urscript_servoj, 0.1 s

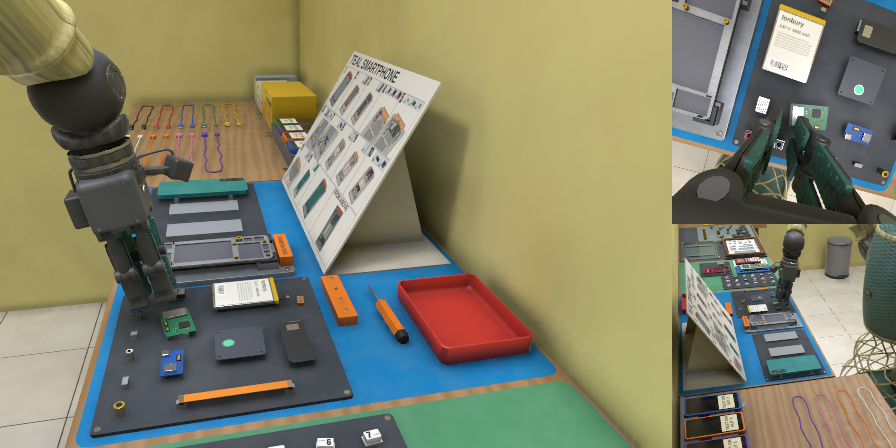R joints 152 19 36 130 -60 -41 76, 560 -65 44, 18 0 -98, -5 -100 -1, 18. Torso joints 420. Camera 603 -649 359, 28 88 -39, 96 -29 2
servoj([2.6576, 0.3297, 0.6207, 2.2765, -1.0402, -0.7210, 1.3211])
rq_move(213)
set_torso([0.420])

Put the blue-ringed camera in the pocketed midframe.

servoj([2.6483, 0.3206, 0.6103, 2.2864, -1.0618, -0.6954, 1.3198])
